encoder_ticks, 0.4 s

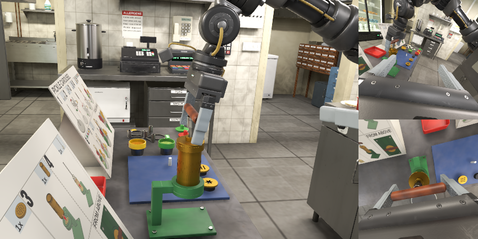R joints 117 14 -119 88 -67 15 -9, 613 -156 229, 19 -3 -98, -14 -99 0, 110. L joints 46 44 -29 127 -50 14 -97, 447 83 329, 7 -99 -15, -99 -8 8, 110. Torso joints 796. Camera 836 415 431, -31 -90 -29, -95 31 5
3374,2211,689,3050,1290,2224,1942,110,2575,2545,1720,3491,1477,2213,946,110,796

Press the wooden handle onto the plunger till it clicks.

3320,2174,659,2917,1278,2357,1850,110,2575,2545,1719,3492,1477,2212,946,110,797
